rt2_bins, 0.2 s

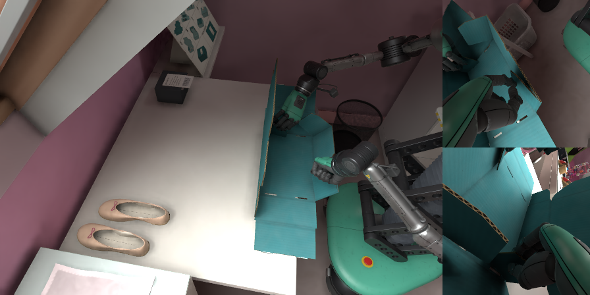R 523 -115 755, 45 -1 -89, 5 100 1, 0, tips 15 41 123, 21 53 125, 3 51 124, -12 51 120, -27 50 109. L 391 137 779, 18 30 -94, -8 95 29, 0, tips 33 -78 95, 28 -111 121, 5 -40 64, -9 -37 59, -22 -37 55. Base. Camera 595 624 1539, 13 -61 -78, -98 -18 -2

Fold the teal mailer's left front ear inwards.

0 128 128 128 128 128 128 255 128 128 128 128 128 128 128 128 128 128 128 128 128 128 128 142 143 141 125 129 134 255 128 128 128 128 128 128 128 128 128 128 128 128 128 128 128 128 128 128
